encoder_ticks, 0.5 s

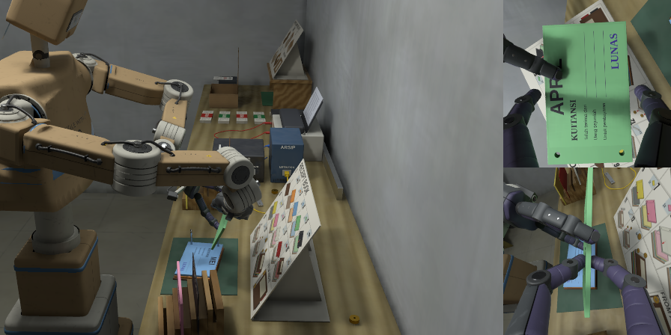R joints 83 22 -89 51 -61 46 143, 480 -89 214, -14 79 -59, 93 -10 -34, 0, tips 0 -7 145, 0 8 144. L joints 76 12 -106 105 -16 -63 96, 470 -41 192, 75 -43 -51, -32 44 -84, 120, tips 0 69 146, 0 -68 147. Torso joints 550. Base. Camera 510 -1379 859, 2 93 -37, 100 -1 2
2992,2297,1030,2627,1348,2567,3674,0,0,-7,145,0,8,144,2914,2182,843,3242,1869,1334,3140,120,0,69,146,0,-68,147,550,0,0,2048

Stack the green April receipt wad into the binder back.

2992,2297,1030,2627,1348,2568,3674,0,0,21,126,0,-30,118,2915,2182,842,3243,1870,1334,3140,89,0,57,148,0,-52,149,550,0,0,2048
